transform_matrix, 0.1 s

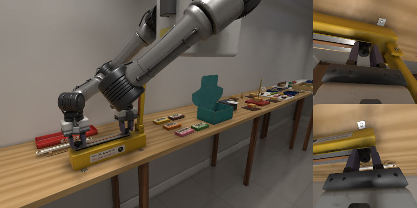R 443 -112 105, -1 0 -100, 97 24 -1, 32. L 225 -180 107, 1 0 -100, -97 -24 -1, 31. Base. Camera 414 623 461, -38 -88 -27, -92 39 1
right matrix: -0.239 0.971 -0.010 0.443 0.971 0.239 0.004 -0.112 0.007 -0.009 -1.000 0.105; gripper: 0.032
left matrix: 0.238 -0.971 0.012 0.225 -0.971 -0.238 0.001 -0.180 0.002 -0.012 -1.000 0.107; gripper: 0.031
base: 0.000 0.000 0.000

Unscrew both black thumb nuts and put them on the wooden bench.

right matrix: -0.238 0.971 0.005 0.449 0.971 0.238 0.004 -0.141 0.003 0.005 -1.000 0.106; gripper: 0.029
left matrix: 0.238 -0.971 0.001 0.220 -0.971 -0.238 -0.002 -0.155 0.002 -0.001 -1.000 0.107; gripper: 0.029
